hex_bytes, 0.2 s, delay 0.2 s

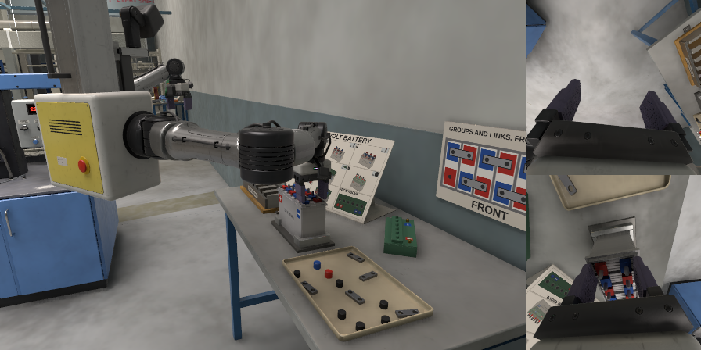R 130 322 918, 0 100 1, -95 0 -32, 58. L -381 110 1562, 0 100 0, 84 0 -54, 94. Base. Camera 477, -1 27 96, 100 3 0

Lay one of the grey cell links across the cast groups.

7FD80171680080080062B800800800800800800000800800800
